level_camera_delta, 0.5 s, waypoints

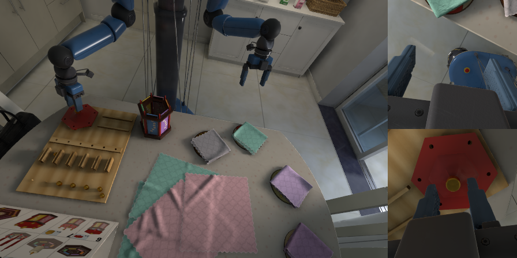R -422 669 546, -9 98 -15, -86 0 51, 40. L 356 525 667, 4 97 -26, -99 0 -16, 94. Base. Camera 768, 13 81 58, 99 -15 0

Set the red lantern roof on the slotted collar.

R499528499500500500500 L500500499501500500500 B500500500
